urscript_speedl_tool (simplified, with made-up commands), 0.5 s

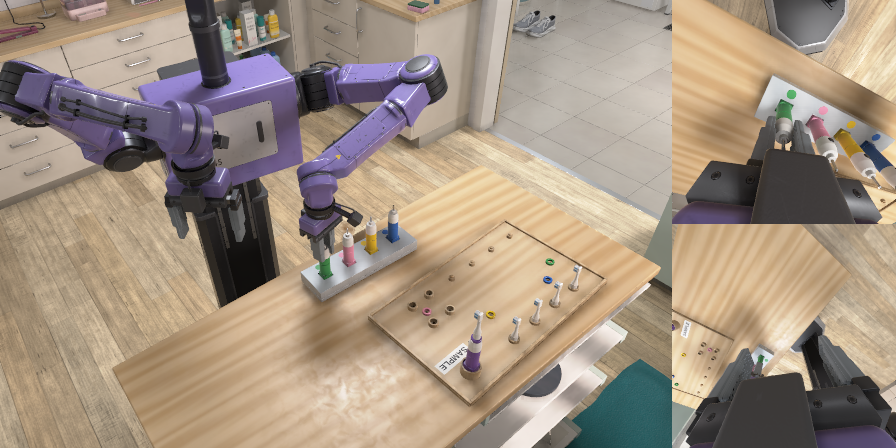R -254 638 734, 0 100 0, -99 0 13, 94. L -74 894 938, 0 100 0, 62 0 78, 25. Base. Camera 1004, -3 65 76, 100 5 0

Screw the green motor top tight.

right: speedl(in_tool([0.000, 0.000, 0.000, 0.00, 0.00, 0.00]), a=5)
right: rq_move(0)
left: speedl(in_tool([0.000, 0.000, 0.001, 0.00, 0.00, 0.83]), a=5)
left: rq_move(147)
set_base([0.000, 0.000, 0.000])
